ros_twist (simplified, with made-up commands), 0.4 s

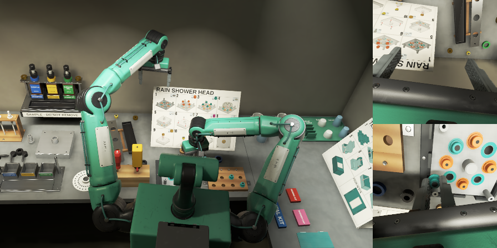R 449 -43 81, -1 0 -100, -40 92 0, 16. L 643 163 351, 0 0 -100, 0 100 0, 110. Base. Camera -611 53 1306, 73 -3 -69, 5 -99 9

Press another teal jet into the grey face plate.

right_twist: {linear: {x: 0.015, y: 0.073, z: -0.043}, angular: {x: 0.00, y: 0.00, z: 0.24}}
right_gripper: {position: 0.000}
left_twist: {linear: {x: 0.000, y: 0.001, z: 0.000}, angular: {x: 0.00, y: 0.00, z: 0.00}}
left_gripper: {position: 0.110}
cmd_vel: {linear: {x: 0.000, y: 0.000}, angular: {z: 0.000}}
